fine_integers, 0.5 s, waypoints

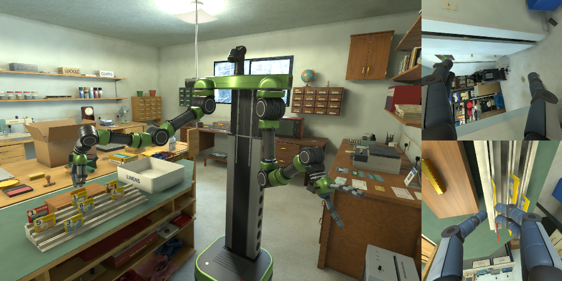R 805 -404 166, 22 9 -97, -3 100 9, 13, tips 0 -16 145, 12 14 147, -12 14 146. L 370 637 195, 55 78 -31, -18 -25 -95, 126, tips 0 75 145, 12 -74 147, -12 -74 147. Base. Camera 1211 656 587, -79 -57 -22, -59 81 1
80456,-40395,16568,-239,29126,1337,1342,0,-1610,14544,1151,1445,14661,-1152,1438,14647,37021,63743,19522,-18196,5747,-4155,12610,0,7517,14544,1152,-7407,14654,-1151,-7408,14654,0,0,0

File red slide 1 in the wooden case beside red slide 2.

80413,-40436,16622,-241,29115,1341,1412,0,-1618,14541,1151,1459,14670,-1151,1536,14645,36937,63709,19570,-18179,5730,-4169,12610,0,7519,14542,1151,-7410,14652,-1151,-7410,14652,10816,643,-12
